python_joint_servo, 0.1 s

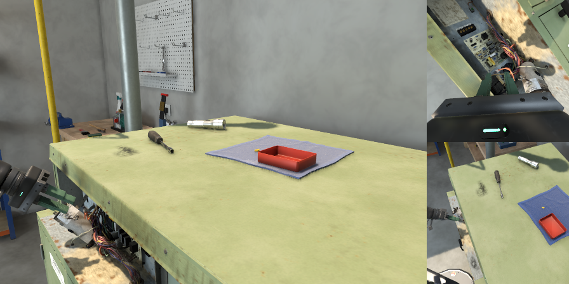R joints -126 30 106 -59 71 67, -2 454 1074, 73 38 -57, -65 11 -75, 28. Torso joints 480. Camera 470 -278 1437, -11 96 -25, 99 11 -1
arm.servo_j([-2.192, 0.530, 1.842, -1.034, 1.234, 1.166])
arm.gripper.move(0.028)
torso.move(0.480)

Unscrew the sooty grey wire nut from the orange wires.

arm.servo_j([-2.188, 0.544, 1.825, -1.024, 1.253, 1.371])
